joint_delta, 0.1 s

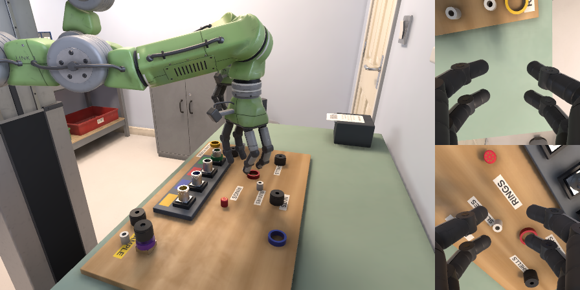R joints -24 27 48 27 135 128 14, 587 33 92, 0 0 -100, -82 58 0, 40, tips 18 -28 147, 18 28 147, -18 28 147, -18 -28 147. L joints 21 -21 82 53 63 -152 31, 453 340 108, 0 0 -100, -98 19 0, 40, tips 18 28 147, 18 -28 147, -18 -28 146, -18 28 147. Torso joints 738. Base. Camera 729 -501 374, -33 85 -40, 94 35 -2

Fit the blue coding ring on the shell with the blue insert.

R536531484447536440285500t500500500i500500500m500499500r500500500 L500502489507494507494501t500500500i500499500m500500500r500500499 T504 B500500500
